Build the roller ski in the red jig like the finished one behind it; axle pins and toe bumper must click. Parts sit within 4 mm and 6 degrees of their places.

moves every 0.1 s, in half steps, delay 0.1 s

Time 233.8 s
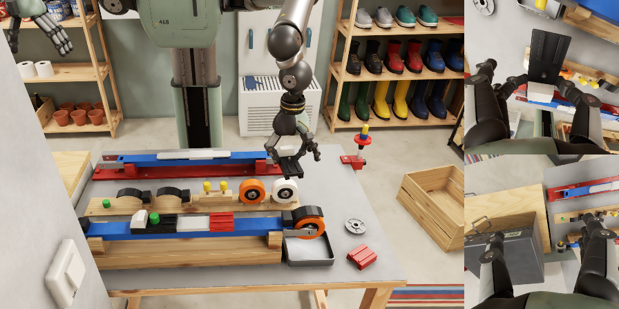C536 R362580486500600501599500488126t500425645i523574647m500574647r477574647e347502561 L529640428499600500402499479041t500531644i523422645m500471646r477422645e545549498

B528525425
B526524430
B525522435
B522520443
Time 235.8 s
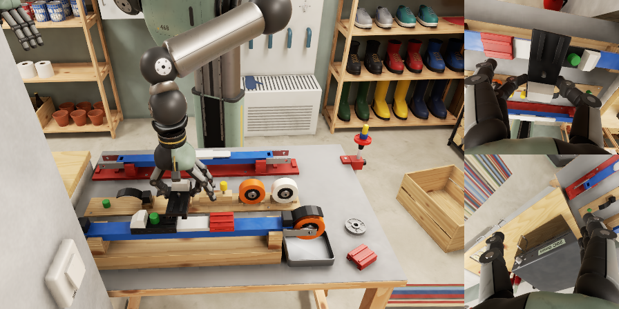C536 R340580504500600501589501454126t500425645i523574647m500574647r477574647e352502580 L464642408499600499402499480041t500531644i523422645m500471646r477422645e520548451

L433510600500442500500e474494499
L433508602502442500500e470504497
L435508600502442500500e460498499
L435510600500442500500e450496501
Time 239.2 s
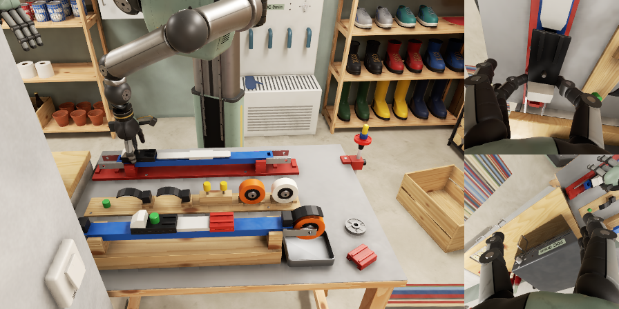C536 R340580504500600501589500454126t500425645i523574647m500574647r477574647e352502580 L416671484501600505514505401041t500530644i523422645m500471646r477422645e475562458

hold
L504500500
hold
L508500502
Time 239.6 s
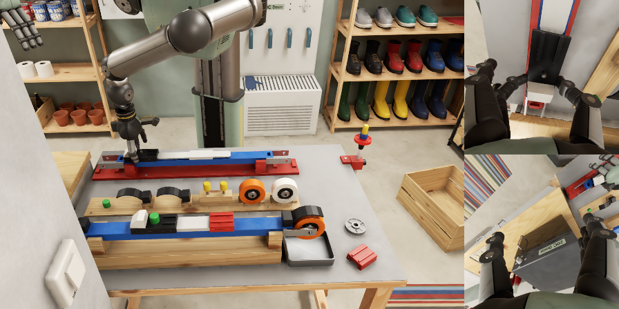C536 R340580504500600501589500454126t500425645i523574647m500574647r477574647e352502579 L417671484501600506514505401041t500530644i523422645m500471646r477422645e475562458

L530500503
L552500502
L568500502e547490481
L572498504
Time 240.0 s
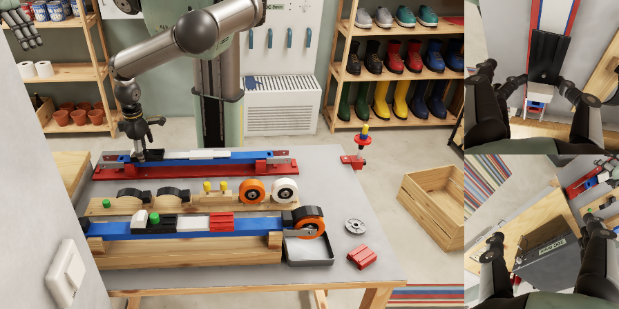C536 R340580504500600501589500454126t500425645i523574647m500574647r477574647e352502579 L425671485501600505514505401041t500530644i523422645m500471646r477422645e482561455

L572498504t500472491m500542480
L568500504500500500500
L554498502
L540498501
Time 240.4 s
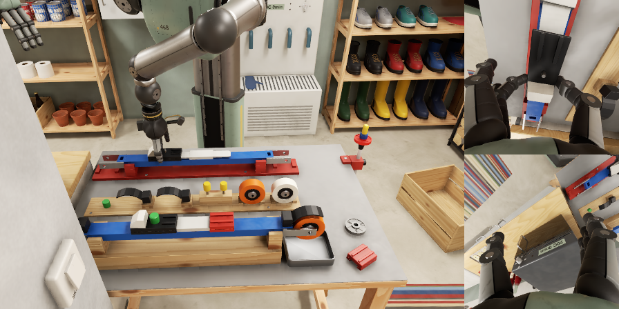C536 R340580504500600501589500454126t500425645i523574647m500574647r477574647e352502580 L439671485500600505514505401042t500530644i523422645m500471646r477422645e493560451

L528500503
L520498503
L512498502
hold
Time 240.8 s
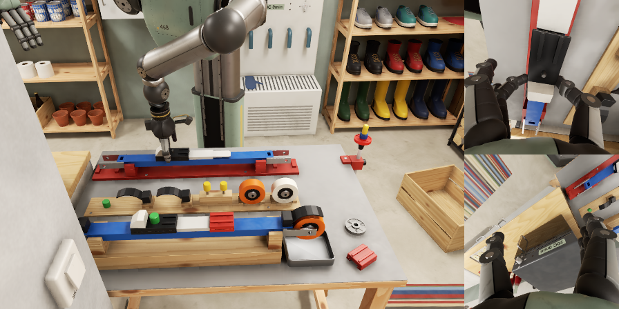C536 R340580504500600501589500454126t500425645i523574647m500574647r477574647e352502579 L443671486501600505514505401042t500530644i523422645m500471646r477422645e496560451

hold
L502500500t500479494m500533487
Lt500493498m500512497
Lt500501500m500500501
Lm500499500
Lt500501500
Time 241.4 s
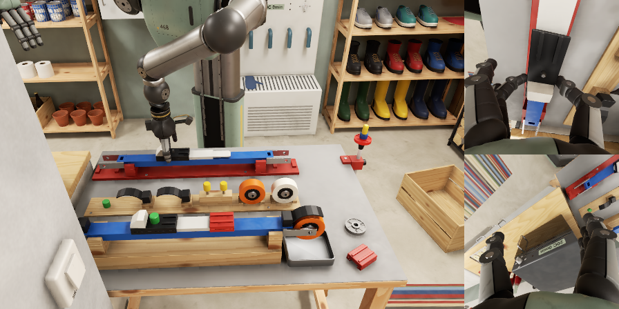C536 R340580504500600501589500454126t500425645i523574647m500574647r477574647e352502579 L443671485501600505514505401046t500532644i523422645m500468647r477422645e496560451

Lt500501500
Lt500503500m500499499
L500496502t500508500i500492496m500494499r500492496
L500486502t500509500i500486492m500491500r500486492
L502470500t500506501i500486492m500494501r500486492
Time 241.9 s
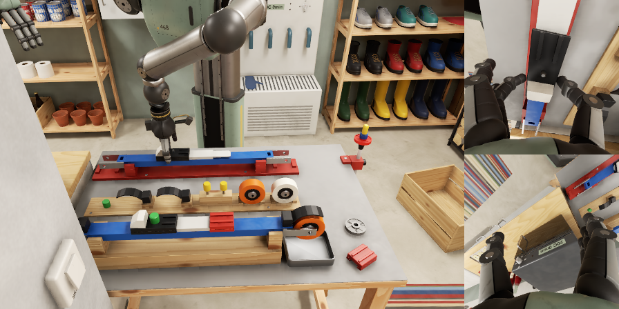C536 R340580504500600501589500454126t500425645i523574647m500574647r477574647e352502579 L443670485501600505514505401057t500538644i523415642m500463646r477415642e496559451

L502444500i500487492r500487492
L496424496t500498500i500487490m500502500r500487490e516444504
L473430471498502500500t500494500m500506500e502448508
L448452444498504500500t500490500m500509500e480466511
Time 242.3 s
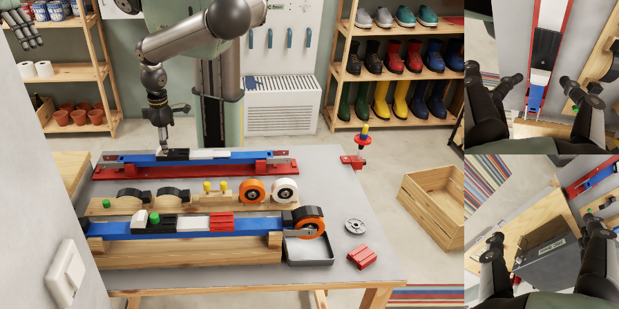C536 R340580504500600501589500454126t500425645i523574647m500574647r477574647e352502579 L440656482500600505514504401058t500539645i523400631m500463647r477400631e498549452

L430486430498506500500t500496500i500498499m500506500r500498499
L422514422498506500500t500482496i500502502m500527493r500502502
L420528422498506500500t500498500i500500501m500502500r500500501
L420530420496506502500t500497500m500503500
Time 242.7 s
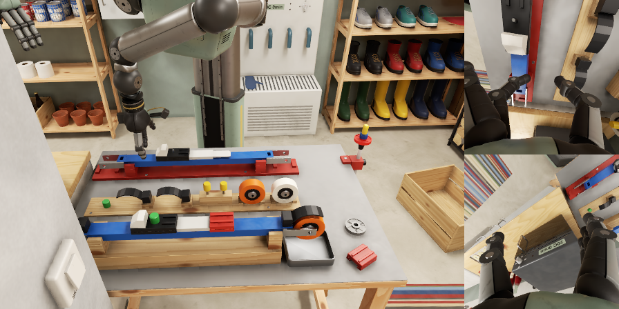C536 R340580504500600501589500454126t500425645i523574647m500574647r477574647e352502579 L424657466501600504509504401029t500527644i523399630m500480644r477399630e487550454

L424532422496506502500t500503501m500492502e425522524
L426532424496504502500i500499499m500496501r500499499e419530530
L424530422494504502500e419540534
L434532430496504502500e423546538
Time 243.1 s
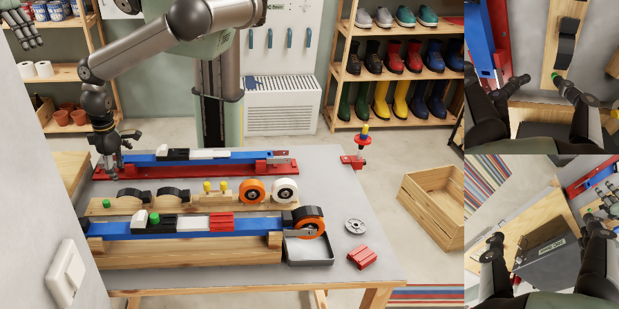C536 R340580504500600501589500454126t500425645i523574647m500574647r477574647e352502580 L407664448501600501505501400039t500529644i523398629m500473646r477398629e471557460

L455536455
L483532481498502502500
L498524494
L504516498
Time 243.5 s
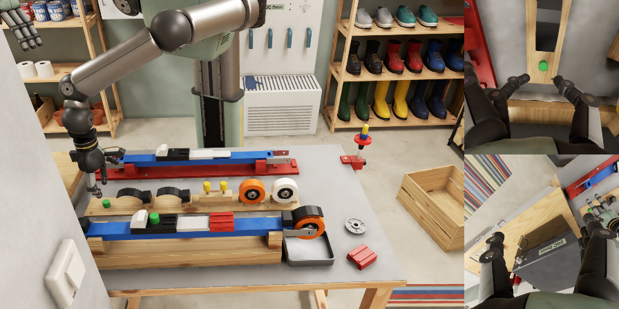C536 R340580504500600501589500454126t500425645i523574647m500574647r477574647e352503580 L400671441500600500504500400039t500529644i523398629m500472646r477398629e463564465

L504508502
L504504502
hold
hold
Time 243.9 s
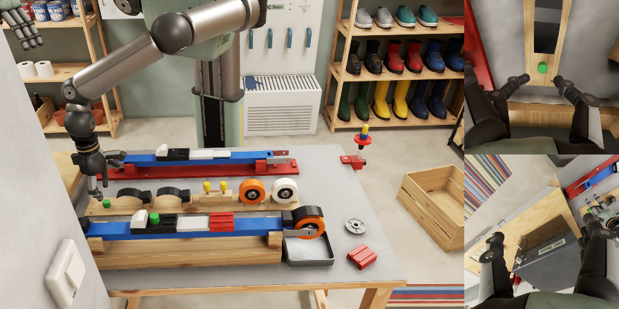C536 R340580504500600501589500454126t500425645i523574647m500574647r477574647e352503580 L400673442500600500504500400039t500529644i523398629m500472646r477398629e463565465

hold
hold
hold
L502520500t500499500m500501500
L502540500t500496500m500505500
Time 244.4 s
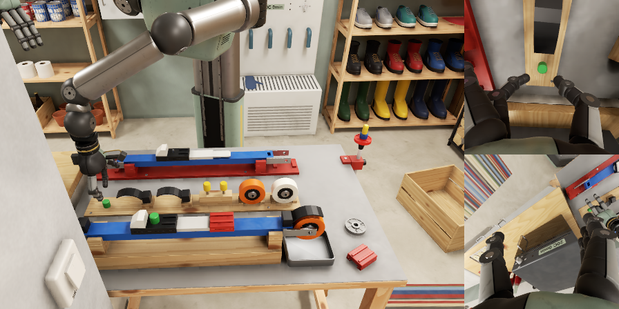C536 R340580504500600501589500454126t500425645i523574647m500574647r477574647e352503580 L400673441500600500504500400039t500529644i523398629m500472646r477398629e462566465

L502548500t500492500m500508500e488550512
L502540500t500490500m500511500e492546512
L504524502t500489500m500511500
L504506502t500496499i500501501m500507498r500501501
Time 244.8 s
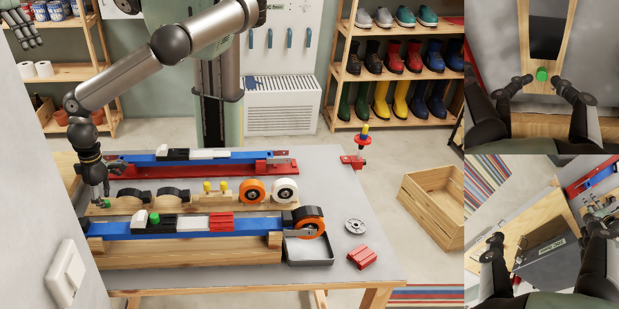C536 R340580504500600501589500454126t500425645i523574647m500574647r477574647e352502580 L400683441500600500504500400023t500522645i523398629m500481647r477398629e461574466

Lt500483493i500504504m500526487r500504504
Lt500470483i500506505m500544469r500506505
Lt500462476i500506505m500550458r500506505
Li500506505m500549459r500506505
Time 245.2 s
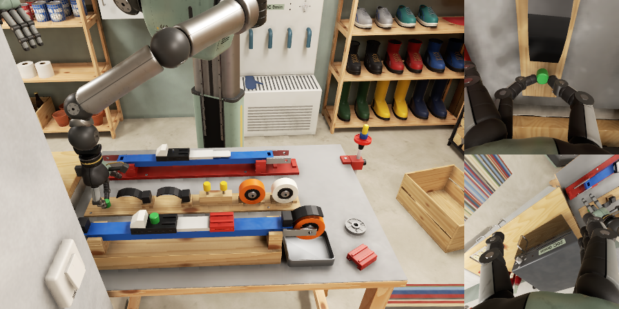C536 R340580504500600501589500454126t500425645i523574647m500574647r477574647e352502580 L400683441500600500504500400014t500518644i523402633m500486645r477402633e461574466

Li500506505m500550459r500506505
Li500507505r500507505
L504496502t500465478
L504484502
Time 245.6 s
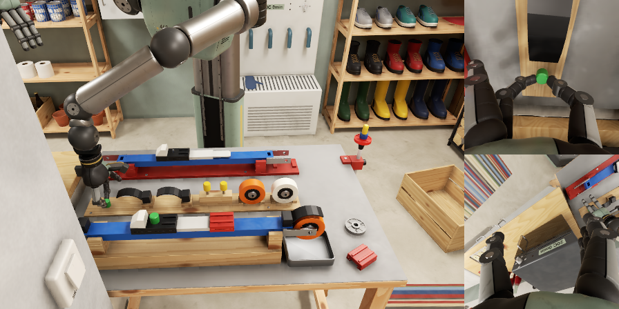C536 R340580504500600501589500454126t500425645i523574647m500574647r477574647e352502580 L400683441500600500504500400014t500517643i523409639m500486645r477409639e461574466

L504468502i500503502r500503502
L506442502i500504502r500504502
L512420508
L535416531
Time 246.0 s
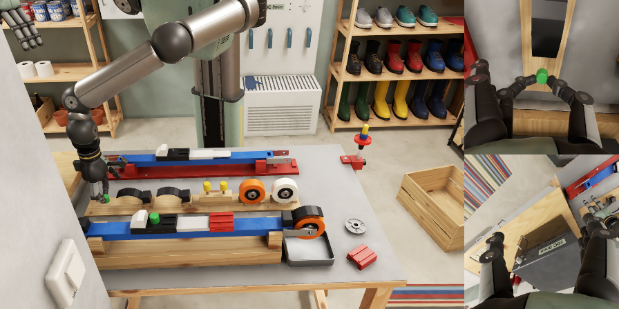C536 R340580504500600501589500454126t500425645i523574647m500574647r477574647e352502580 L401674441500600500504500400014t500517643i523414642m500486645r477414642e465566463

L560426554i500504502r500504502
L576442570500500500500e577448466
L584460581i500504502r500504502e575462472
L586470583e569474478
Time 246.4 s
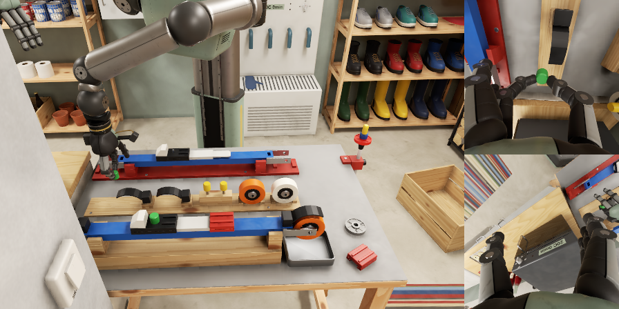C536 R340580504500600501589500454126t500425645i523574647m500574647r477574647e352502580 L413660454499600499504499400014t500517643i523418643m500486645r477418643e482554456

L586474585i500503501r500503501e565480482
L584474585e556482488
L584474583i500503501r500503501
L584476581
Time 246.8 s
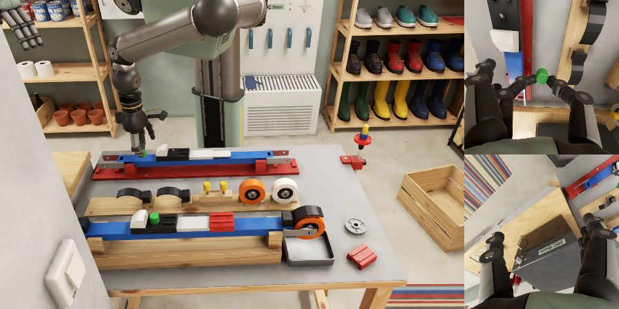C536 R340580504500600501589500454126t500425645i523574647m500574647r477574647e352502580 L431654472499600499504500400014t500517643i523421645m500486645r477421645e495549452

L578480574
L551500550
L525520527
L510524510
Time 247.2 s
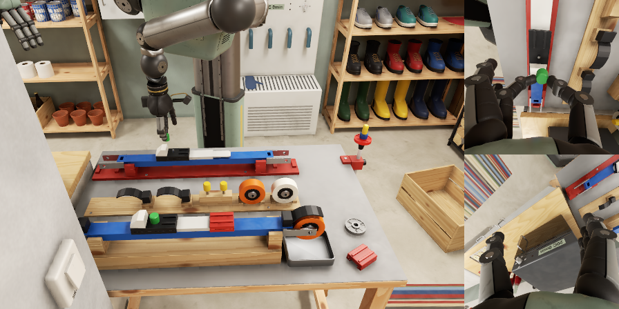C536 R340580504500600501589500454126t500425645i523574647m500574647r477574647e352502579 L444652485499600500504500400014t500517643i523422645m500486645r477422645e501550451

L504518502
hold
L502502502
hold
